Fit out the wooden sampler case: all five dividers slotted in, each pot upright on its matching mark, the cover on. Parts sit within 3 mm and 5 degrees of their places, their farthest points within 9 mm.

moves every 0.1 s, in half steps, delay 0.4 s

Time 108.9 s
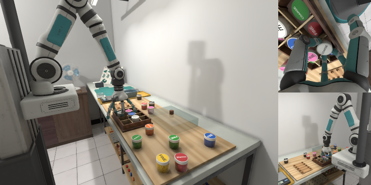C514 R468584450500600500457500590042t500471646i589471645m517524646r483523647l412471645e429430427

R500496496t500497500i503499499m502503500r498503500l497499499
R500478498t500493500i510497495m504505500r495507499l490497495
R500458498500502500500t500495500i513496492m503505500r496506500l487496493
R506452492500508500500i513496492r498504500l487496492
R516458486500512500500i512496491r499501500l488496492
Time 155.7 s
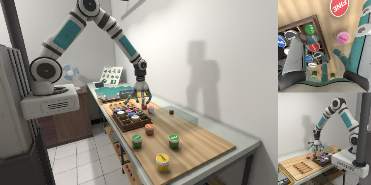C514 R504573475500600500562500422059t500462647i612463630m522530646r478530646l388463629e441439435

R510514556502530500500
R507520534502524500500i502499498
R502524514502516498500
R500516502
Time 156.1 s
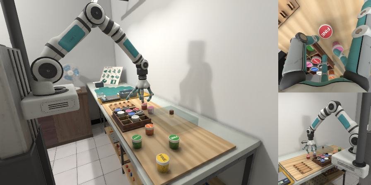C514 R507575489499600499542499409059t500462647i611464631m522530646r478530646l388463629e445446443

hold
R500498496500500500500
hold
hold
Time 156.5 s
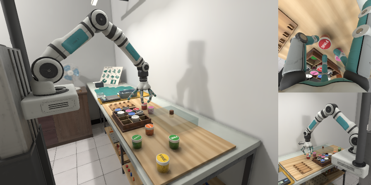C514 R508580495500600500530500405059t500462647i613463629m522530646r478530646l388463629e447450447

R498518498t500503499m499499500r501499500
R498534496t500506499m498496500r503496500
R500532496
R500518498t500504500m498497500r503496500
Rt500504500m497497500r503496500
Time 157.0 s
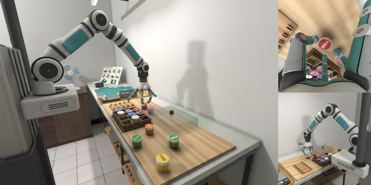C514 R508580494500600500530500405059t500462647i613463629m522530646r479530646l388463629e447451447

Rt500504500m497497500r503496500
Rt500504500m497497500r503496500
Rt500499500m497496500r500499500
Rt500502499m499499499r501498499
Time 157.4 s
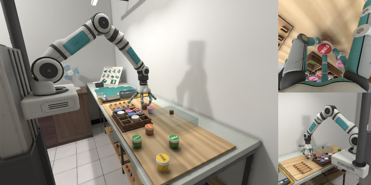C514 R508586494500600500530500405048t500468646i613463629m520527646r482526647l388463629e449454449

R500496496t500506497i498501502m498496498r503495497l501500502
R500492496t500511496i495502505m496494497r506492496l504501503
R500486498t500512495i493502506m495493497r506492496l506502505
R500474498t500511496i493502506l506502505
R498462498502502500500t500510496i494502505l506502505
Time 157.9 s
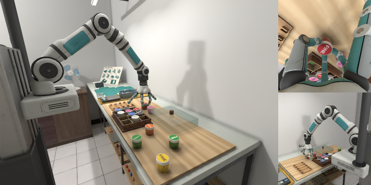C514 R508586494500600500530500405043t500470646i613463629m517524646r483523647l388463629e449453449

R496452494500506500500i494502505l506502505
R494450488500510500500l506502504
R491454480500512500500i496501503l506502504
R487458474500512502500l506502504
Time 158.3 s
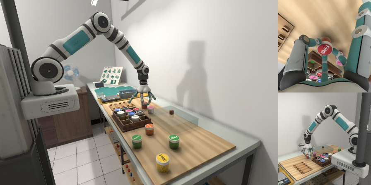C514 R508581494500600500530500405041t500472646i605466636m517524646r484523646l394465635e447451447

R481466467500514502500l506502504
R479472461500516500500l507502504
R475478455500518500500l506502503
R471482449500520500500
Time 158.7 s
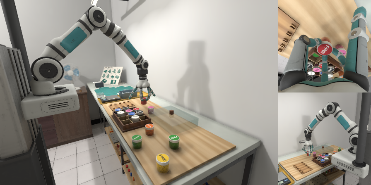C514 R507573492500600500523500403041t500472646i600467640m517524646r484523646l401467639e443444443

R466488443500520500500m494493497l503501502
R462492435500520500500
R454496423500520500500
R450498413500518500500
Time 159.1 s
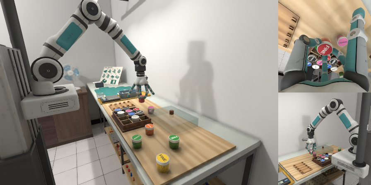C514 R501567483500600500510500401041t500472646i600467640m517524646r484523646l408470644e438438437

R447498407498518500500
R445498405498518502500
R445500407500516502500
R448502411500514500500
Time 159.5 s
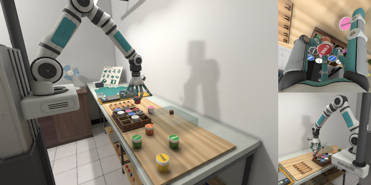C514 R492566469500600501495501400041t500472646i600467640m517524646r484523646l410471645e430431428

R456506423498512500500
R464512439498510500500
R479518463500508500500
R489520480
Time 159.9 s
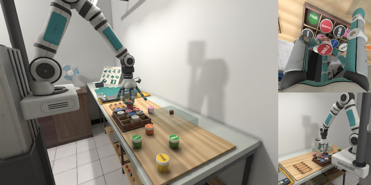C514 R481566449500600501483501402041t500472646i600467640m517524646r484523646l411471645e421425418

R496512492
R498504496498500500500
hold
hold
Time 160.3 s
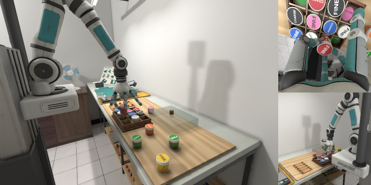C514 R474570438500600501476501403041t500472646i600467640m517524646r484523646l411471645e420424416

hold
R498512498500504500500
R498526496500508500500
R498534496
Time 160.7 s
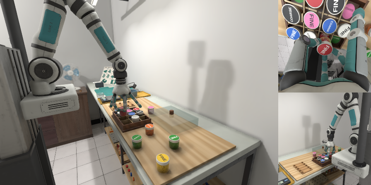C514 R474571437500600500476500403041t500472646i600467640m517524646r484523646l411471645e420424416

R498538498
R500534498
R500528498
R498520498
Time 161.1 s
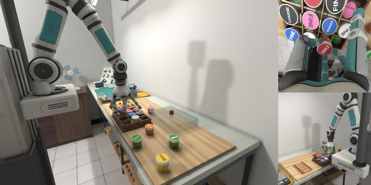C514 R473576437500600500472500404041t500472646i600467640m517524646r484523646l411471645e425426418

R498512498
R498504498
hold
hold
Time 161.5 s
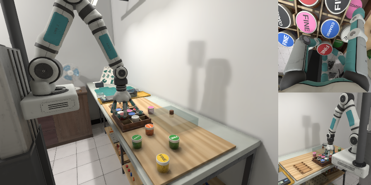C514 R473583437500600500472500404041t500472646i600467640m517524646r484523646l411471645e431429420

R500498498
Rt500507497m496494497r503494498
R500500498t500502499m498498499r501498499
Rt500499500m500501500r500501500
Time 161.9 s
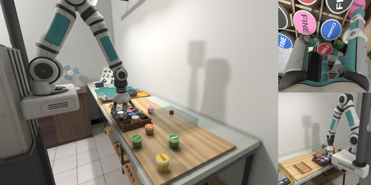C514 R473584437500600500472500404041t500472646i600467640m517524646r484523646l411471645e432430421

R498500498
Rm501501500r500501500
Rt500499500m501501500
R500496498t500497500m502502500r498502500
R500480498t500493500i504499497m504505500r496505500l492498496
R500462496i509497493r496505500l487496492
R502458488l484495489
